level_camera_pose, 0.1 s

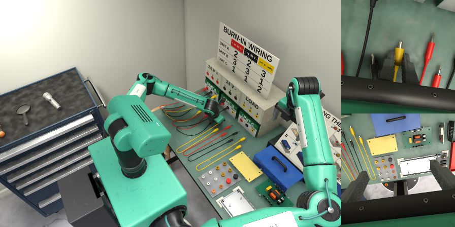R 395 788 601, 0 100 0, 50 0 -86, 110. L 212 1186 965, 33 92 22, 56 0 -83, 14. Base. Camera 2004, -5 75 66, 100 7 0
R599697400500600500550500414110 L553796491533592522556500417014 B500500500

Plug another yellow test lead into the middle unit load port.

L555791493533592522555500416008
